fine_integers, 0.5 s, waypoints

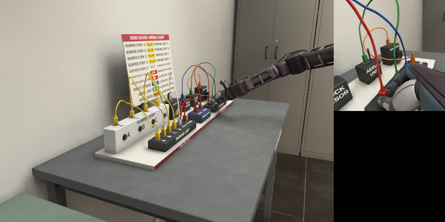R 511 -630 62, 71 -26 -65, -27 -96 9, 1, tips 18 30 103, 14 48 105, 5 38 53, -8 37 47, -19 35 43. Base. Camera 829 766 396, -6 -96 -26, -100 7 -1
51088,-63027,6202,26724,-3158,12066,54,1791,2973,10346,1384,4782,10526,486,3791,5266,-848,3654,4716,-1863,3474,4308,0,0,0

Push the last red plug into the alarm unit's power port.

51076,-63232,6331,26738,-3166,12066,988,1697,2197,10425,1326,5591,10559,481,3790,5358,-857,3591,4756,-1815,3494,4372,0,-2,1
